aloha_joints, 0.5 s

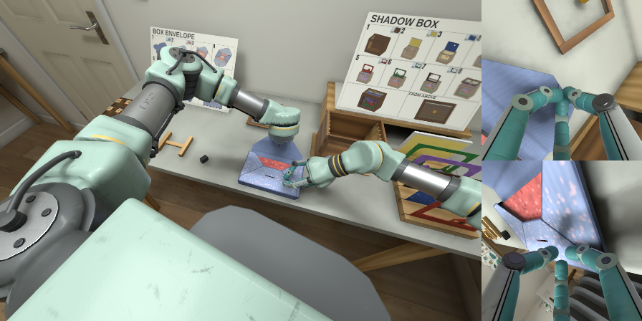R joints 74 26 -97 95 -88 54 -5, 442 48 44, -19 65 -74, -73 -59 -33, 11, tips 0 -14 146, 11 7 147, -12 6 147. L joints 88 27 -113 101 -161 83 77, 616 144 60, 60 12 -79, 78 14 61, 0, tips 0 9 147, 6 -3 145, -5 -3 145. Torso joints 358. Base. Head 29 53. Camera 91 35 584, 52 29 -81, 48 -88 0
[1.538, 0.467, -1.964, 1.758, -2.807, 1.453, 1.349, 0.00, 0.000, 0.009, 0.147, 0.006, -0.003, 0.145, -0.005, -0.003, 0.145, 1.298, 0.458, -1.687, 1.661, -1.530, 0.935, -0.080, 0.08, 0.000, -0.014, 0.146, 0.011, 0.007, 0.147, -0.012, 0.006, 0.147, 0.358, 0.000, 0.000, 0.000, 0.501, 0.932]

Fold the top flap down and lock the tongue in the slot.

[1.545, 0.375, -1.842, 1.248, -2.033, 1.488, 0.651, 0.34, 0.000, 0.032, 0.146, 0.027, -0.016, 0.147, -0.027, -0.016, 0.147, 1.297, 0.458, -1.687, 1.660, -1.529, 0.935, -0.081, 0.09, 0.000, -0.014, 0.146, 0.014, 0.008, 0.148, -0.012, 0.007, 0.147, 0.358, 0.000, 0.000, 0.000, 0.500, 0.932]
